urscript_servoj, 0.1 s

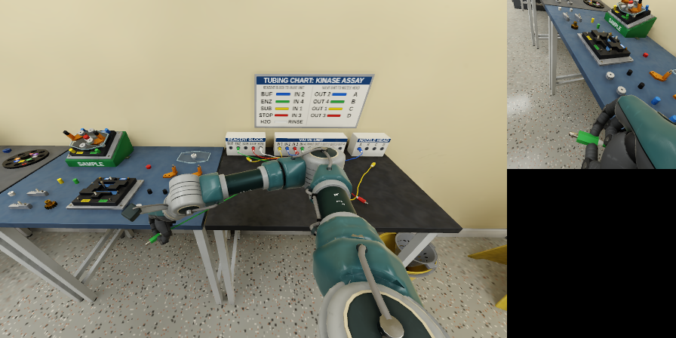R joints 80 58 -87 119 -123 58 -102, 522 -95 78, -5 34 -94, 100 -2 -6, 0, tips 16 36 106, 19 57 107, 6 45 63, -10 44 56, -22 42 51. Torso joints 663. Base. Head -45 36. Camera 115 -68 550, 57 -57 -59, -71 -71 0
servoj([1.4003, 1.0050, -1.5253, 2.0802, -2.1457, 1.0153, -1.7867])
rq_move(254)
set_thumb([0.016, 0.036, 0.106])
set_index([0.019, 0.057, 0.107])
set_middle([0.006, 0.045, 0.063])
set_ring([-0.010, 0.044, 0.056])
set_little([-0.022, 0.042, 0.051])
set_torso([0.663])
set_base([0.000, 0.000, 0.0000])
set_head([-0.7844, 0.6287])

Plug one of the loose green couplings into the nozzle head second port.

servoj([1.2670, 0.9938, -1.3713, 2.0824, -2.1658, 1.0667, -1.8348])
rq_move(255)
set_thumb([0.022, 0.056, 0.094])
set_index([0.023, 0.039, 0.095])
set_base([0.000, 0.000, 0.0003])
